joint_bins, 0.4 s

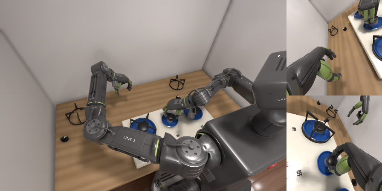R joints 77 16 -89 128 45 -81 68, 322 78 110, -1 0 -100, 71 70 0, 33, tips 15 21 124, 23 70 125, 6 69 125, -10 43 56, -22 42 51. L joints 80 53 -68 72 110 -80 -57, 544 292 176, 0 0 -100, -28 96 0, 59, tips 14 -10 124, 24 -84 126, 6 -84 125, -10 -40 66, -21 -39 60. Torso joints 452. Base. Camera -42 421 799, 61 -27 -74, -37 -93 3

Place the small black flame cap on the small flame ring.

131 128 132 129 134 126 128 125 128 116 129 129 139 129 128 138 129 128 127 130 128 127 129 123 147 129 145 115 151 169 79 128 115 128 128 141 128 128 141 128 128 128 128 128 128 128 128 128 128 128
